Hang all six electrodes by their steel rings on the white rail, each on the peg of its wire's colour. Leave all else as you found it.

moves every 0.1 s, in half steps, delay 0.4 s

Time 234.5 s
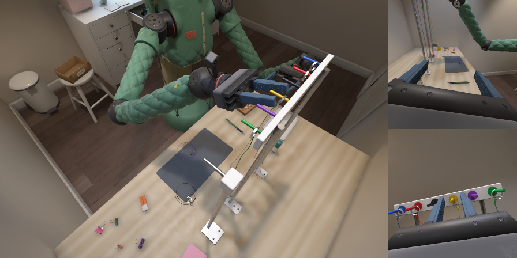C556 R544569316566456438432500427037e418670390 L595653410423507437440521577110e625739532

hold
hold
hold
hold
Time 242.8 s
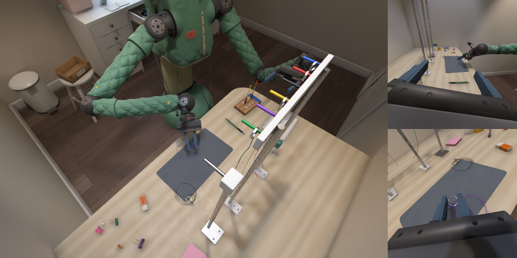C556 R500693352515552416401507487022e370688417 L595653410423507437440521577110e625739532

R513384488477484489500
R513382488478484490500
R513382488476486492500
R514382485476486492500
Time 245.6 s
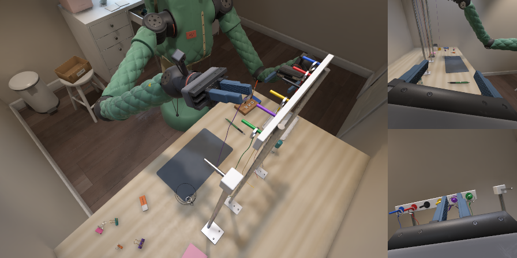C556 R526568316566457438431500427022e402669394 L595653410423507437440521577110e625739532

R524494484 L501496504
R522496483 L501496504
R519502486
R515504490500500500515
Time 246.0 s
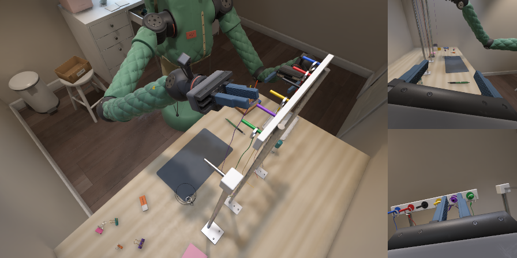C556 R530568312566458438431500427022e406668393 L595653410423507437440521577110e625739532

R509500498
hold
R500496503
R500496503
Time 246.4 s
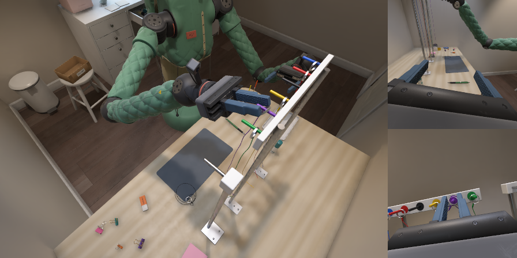C556 R534569308566458438431500427022e411668392 L595653410423507437440521577110e625739532

hold
hold
hold
hold
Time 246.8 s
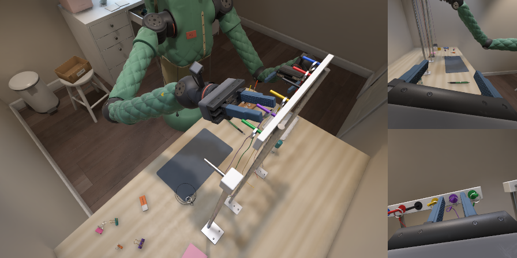C556 R535569307566458438431500427037e412668391 L595653410423507437440521577110e625739532

hold
hold
R480504520
R460516536501500501500e462522515
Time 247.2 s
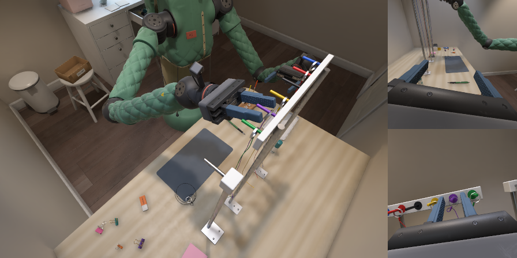C556 R535569307566458438431500427037e412668391 L595653410423507437440521577110e625739532

R450544537505500506500
R449570530511500512500 L500496503
R458588519517500519500
R467594508524500524500e416464532
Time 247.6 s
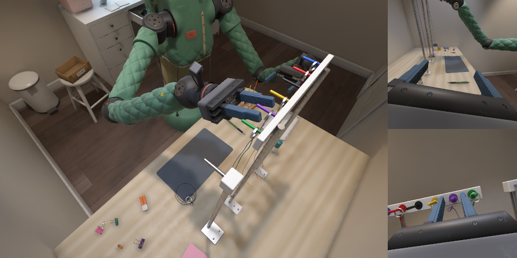C556 R534570308566458438431500428037e410669392 L595653410423507437440521577110e625739532

R476594500527500527500e435458526
R479594497527500527500
R479594495527500527500 L501498501
R481594493527500527500
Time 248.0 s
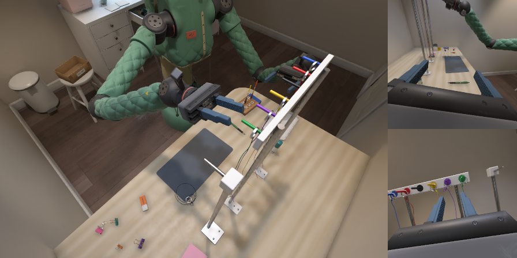C556 R523584314569468434431500428037e391669399 L595653410423507437440521577110e625739532

R483592493525500528500
R483592493525500528500
R482592495527500527500
R480590496527500527500
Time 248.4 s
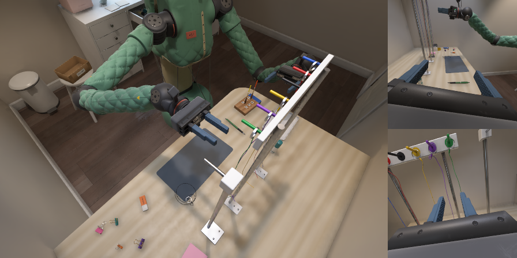C556 R518606313572496431431501428037e377661405 L595653410423507437440521577110e625739532

R479592495527502527500
R479594495525502526500
R479598495523500523500
R478600493517500519500
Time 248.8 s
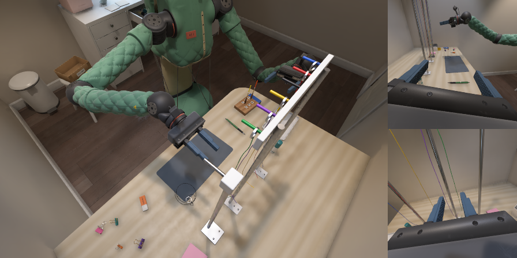C556 R514627311570524432430500428037e373657407 L595653410423507437440521577110e625739532

R476602492511502512500
R476600492 L498496504
R478600490
R478598490
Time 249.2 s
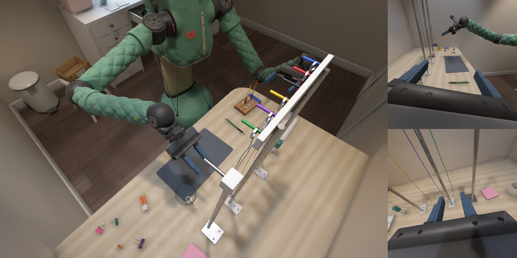C556 R509649309563548439430500429037e372658408 L595653410423507437440521577110e625739532

R479596492 L501498501
R479594492
R483578493
R489550497
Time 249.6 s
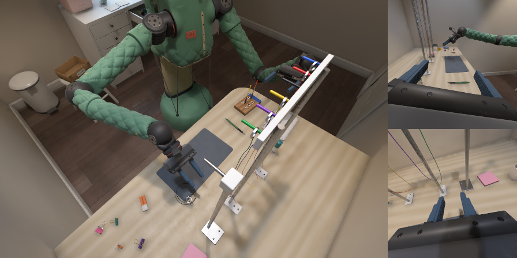C556 R504672306559554441429500429037e369661410 L595653410423507437440521577110e625739532

R494524500
hold
hold
hold
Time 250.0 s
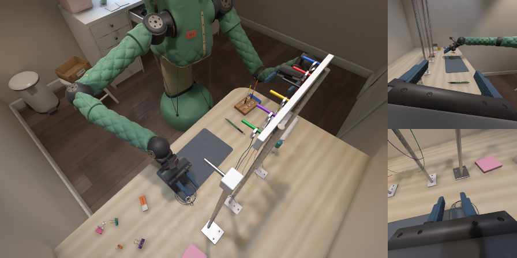C556 R500693304559554441429500429037e366665413 L595653410423507437440521577110e625739532

hold
R496508490500506500500
R491520481500514500500
R490526480500514500500
R490524482500512500500
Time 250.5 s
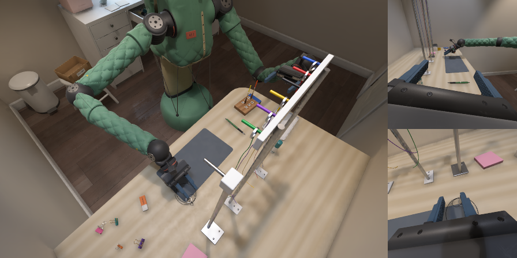C556 R499696303559554441429500429037e366666413 L595653410423507437440521577110e625739532

R494520490
R497514497
R501504501
hold
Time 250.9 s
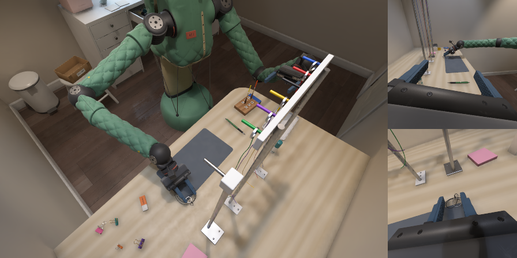C556 R497701299554554436424500435037e367668413 L595653410423507437440521577110e625739532

hold
R500496503500500500462
hold
hold
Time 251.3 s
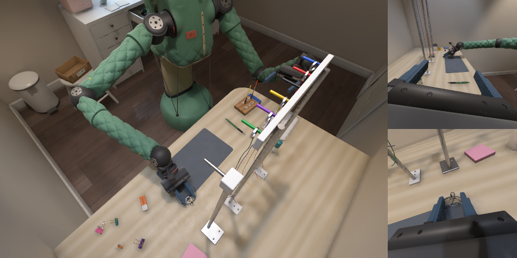C556 R497705298553554435422500437037e368670412 L595653410423507437440521577110e625739532

hold
hold
hold
R500468503
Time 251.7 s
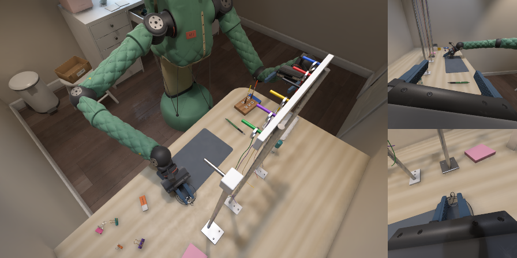C556 R497705298553555435422501437023e368670412 L595653410423507437440521577110e625739532

R501436504500502500500e506482492
R505410506501504499500e511478488
R507394507504506496500
R511386512506512492500
R513388515508516488500
R516390515511520485500
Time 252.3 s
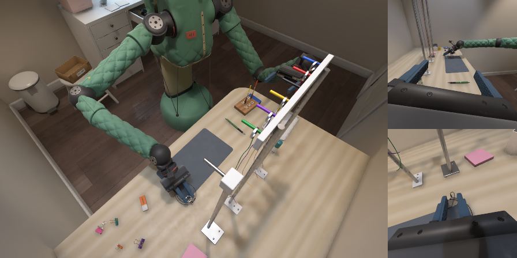C556 R497699298553554435422501437022e368667412 L595653410423507437440521577110e625739532

R517392517512524484500
R520390517510526481500
R517390517507526478500
R516388515501524475500
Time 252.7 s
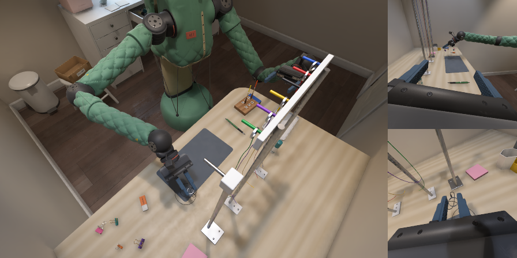C556 R499675300551554433417508444022e369663410 L595653410423507437440521577110e625739532

R518388514497522473500
R519388515493522471500
R519390515492522470500
R519392515492522470500
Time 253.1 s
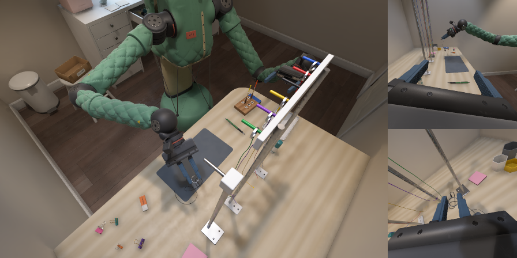C556 R502652303545553428411525462022e375660406 L595653410423507437440521577110e625739532

R523390520491520468500e545496476
R526390523489518470500e550494475
R527392524489518470500e554496473
R531392526489518467500
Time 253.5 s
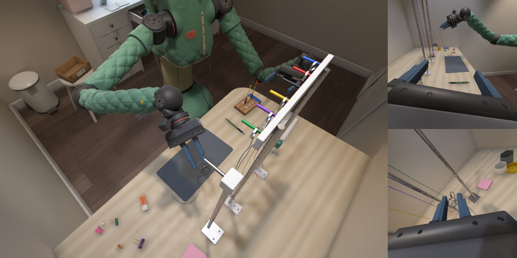C556 R506629306543541419413543476022e381659403 L595653410423507437440521577110e625739532

R537394529488516468500
R543398534488514468500
R549402540486514469500
R557408546485512471500
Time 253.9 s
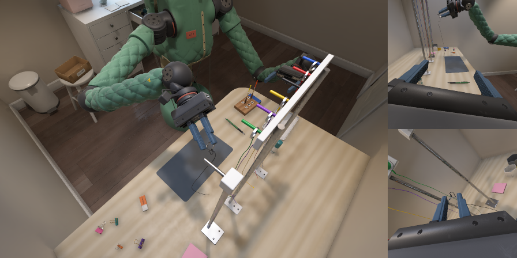C556 R511606310539526411423561484022e390657398 L595653410423507437440521577110e625739532

R564420550484508476500
R573434558487506482500
R574452560492504488500
R566472551
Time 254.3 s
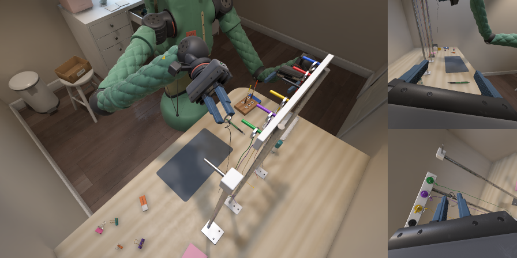C556 R520584316533509406438577486022e406655392 L595653410423507437440521577110e625739532

R549484537
R523494520
hold
hold
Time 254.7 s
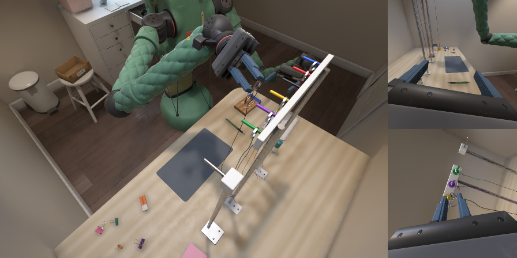C556 R535571328529497404449584482022e424652387 L595653410423507437440521577110e625739532

R501496504
hold
hold
hold
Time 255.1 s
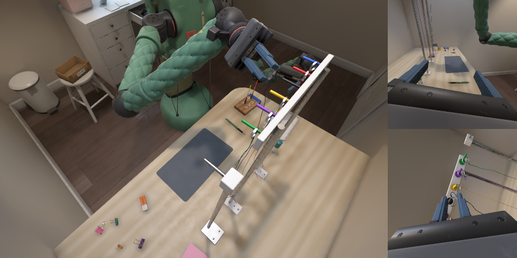C556 R541569332528496404449584482022e430651386 L595653410423507437440521577110e625738532

R498496504
hold
R501496504
hold
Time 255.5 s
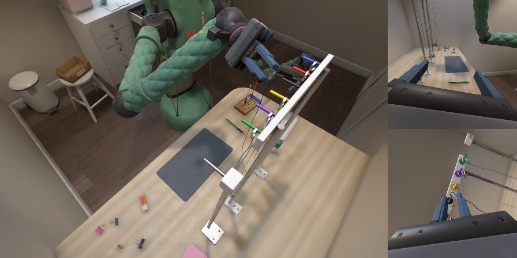C556 R542569332528497404449584482022e430651386 L595653410423507437440521577110e625738532

hold
hold
hold
hold
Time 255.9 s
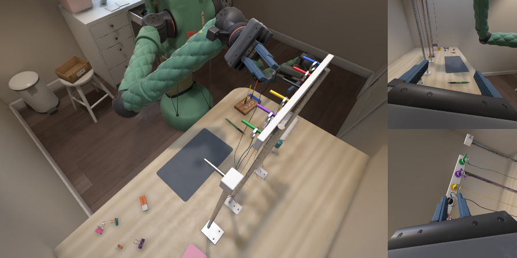C556 R542569333528497404449584482022e430651386 L595653410423507437440521577110e625738532

hold
hold
hold
hold
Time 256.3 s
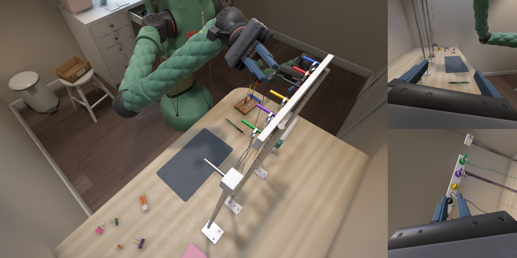C556 R542569333528497404449584482022e430651386 L595653410423507437440521577110e625738532

hold
hold
hold
hold
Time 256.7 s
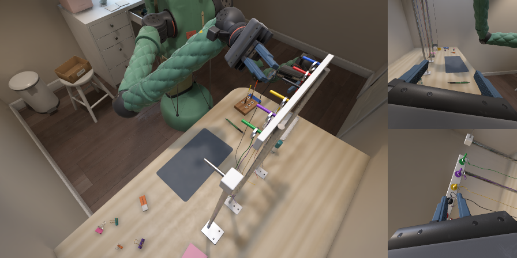C556 R542569333528497404449584482022e430651386 L595653410423507437440521577110e625738532

hold
hold
hold
hold
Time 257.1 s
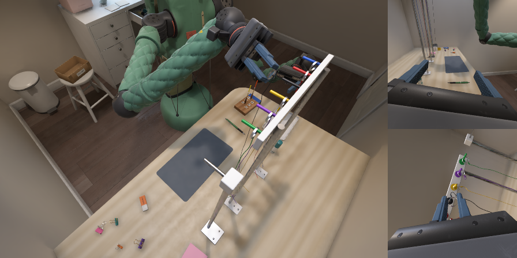C556 R542569333528497404449584482022e430651386 L595653410423507437440521577110e625738532

hold
hold
hold
hold
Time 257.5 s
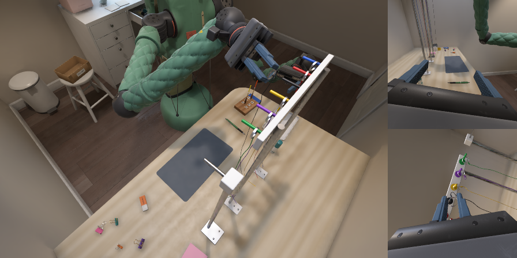C556 R542569333528497404449584482022e430651386 L595653410423507437440521577110e625738532

hold
hold
hold
hold
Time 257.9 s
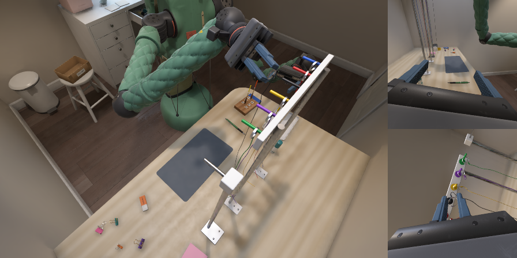C556 R542569333528497404449584482022e430651386 L595653410423507437440521577110e625738532

hold
hold
hold
hold
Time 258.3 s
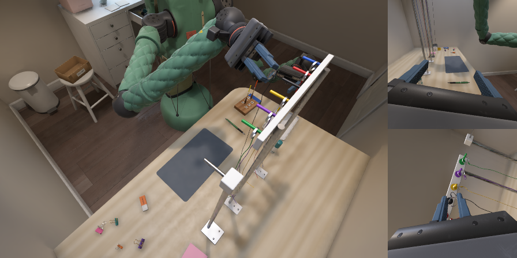C556 R542569333528497404449584482022e430651386 L595653410423507437440521577110e625738532

hold
hold
hold
hold
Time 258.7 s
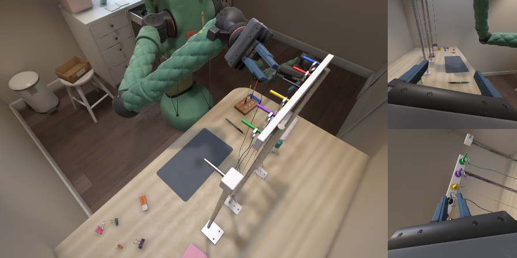C556 R542569333528497404449584482022e430651386 L595653410423507437440521577110e625738532

hold
hold
hold
R509496495
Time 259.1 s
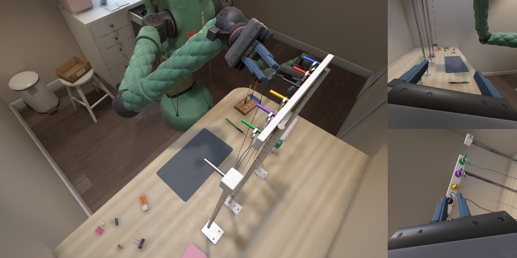C556 R542569333528497404449584482022e430651386 L595653410423507437440521577110e625738532

R519494486
R525494483
R524496484
R522496483
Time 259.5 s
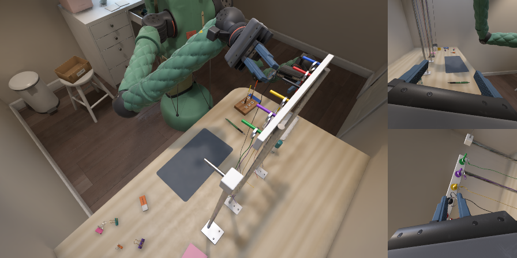C556 R542569333528497404449584482022e430651386 L595653410423507437440521577110e625738532

R522496483
R519500486
R518504490497500500515
R510502496
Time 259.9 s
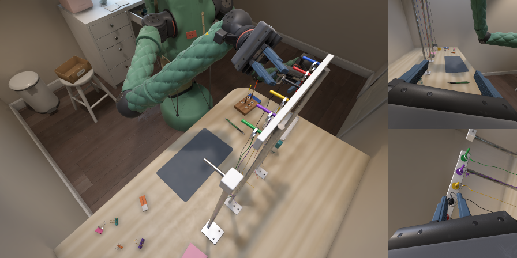C556 R546569328528497404449584482022e435651386 L595653410423507437440521577110e625738532

hold
hold
hold
hold
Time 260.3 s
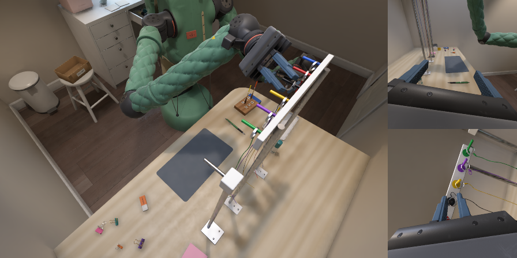C556 R550570324528496404449584481028e438651386 L595653410423507437440521577110e625738532

hold
R482496522
R461496540500498503500e460504503
R447498555491494511500
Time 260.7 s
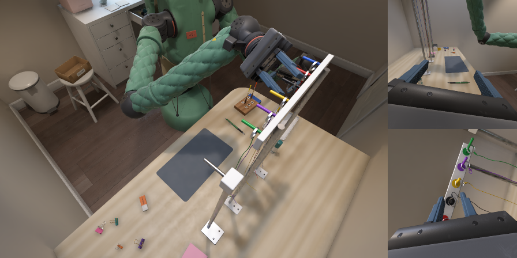C556 R551570324528496404449584481037e438651386 L595653410423507437440521577110e625738532

R441504563485492519500
R441512563482490524500
R444516563480488526500
R445522562480486526500
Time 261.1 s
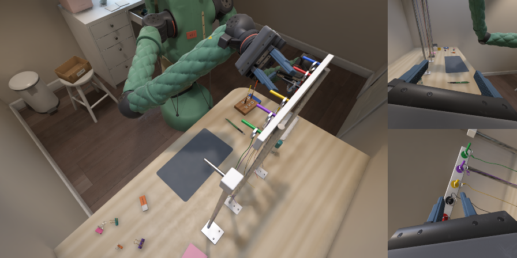C556 R547570328529496404449584481037e433651386 L595653410423507437440521577110e625739532

R447522561482488524500
R456518550486492518500
R467512538492494509500
R483504520498498504500 L503498503
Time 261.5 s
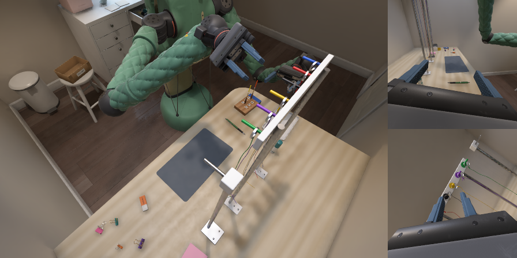C556 R534573341537488408438571466037e412653390 L595653410423507437440521577110e625739532

hold
hold
hold
hold
